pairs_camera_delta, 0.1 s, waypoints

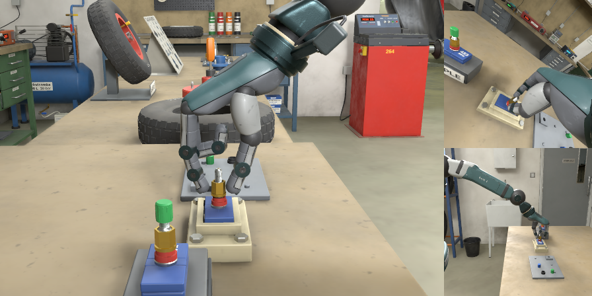R -5 35 539, -1 99 15, -99 -3 11, 8, tips 15 30 124, 15 62 126, 7 44 66. Camera 240, -1 -96 -26

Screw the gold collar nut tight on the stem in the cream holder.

position x=+1 y=+0 z=-4 rotation rx=+24.9 ry=-33.9 rz=-3.9 grip=+1 thumb thumb_x=+0 thumb_y=+0 thumb_z=+0 index index_x=+0 index_y=+1 index_z=+0 middle middle_x=+0 middle_y=-1 middle_z=+4
